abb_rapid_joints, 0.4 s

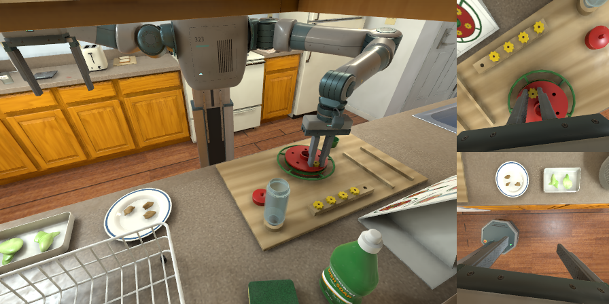R joints 19 105 5 124 -64 101 -145, 353 -489 316, 0 0 -100, 0 -100 0, 128. L joints 88 46 -97 108 86 -82 49, 578 247 60, 1 0 -100, -23 -97 0, 24. Torso joints 780. Base. Camera 1059 -147 519, -79 16 -59, 22 98 -3
T_ROB_R: MoveAbsJ [18.6,104.6,5.2,124.5,-64.4,101.2,-144.7], vmax, fine, tool0;
T_ROB_R: g_MoveTo 128.0;
T_ROB_L: MoveAbsJ [87.8,46.4,-96.7,108.1,85.6,-82.4,48.8], vmax, fine, tool0;
T_ROB_L: g_MoveTo 24.5;
Set_torso [779.7];
Set_base [0.0,0.0,0.0];

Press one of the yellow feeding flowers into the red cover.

T_ROB_R: MoveAbsJ [18.7,104.6,5.2,124.6,-64.4,101.2,-144.6], vmax, fine, tool0;
T_ROB_L: MoveAbsJ [88.0,46.2,-96.7,107.9,86.1,-82.9,48.8], vmax, fine, tool0;
T_ROB_L: g_MoveTo 38.8;
Set_base [0.0,0.1,0.0];
